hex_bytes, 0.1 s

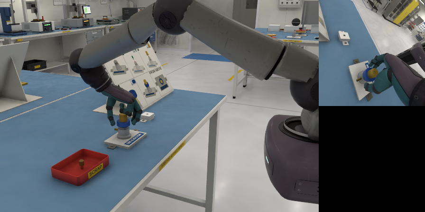R -120 378 955, 1 100 0, 97 -1 23, 52, tips 14 13 124, 25 80 126, 6 79 126, -10 43 57, -22 41 52. Base. Camera 444, 0 32 95, 100 1 0

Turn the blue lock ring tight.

7F58037548008008003F27FA8208018027F480480D7FC8018007D9815800800800800800800
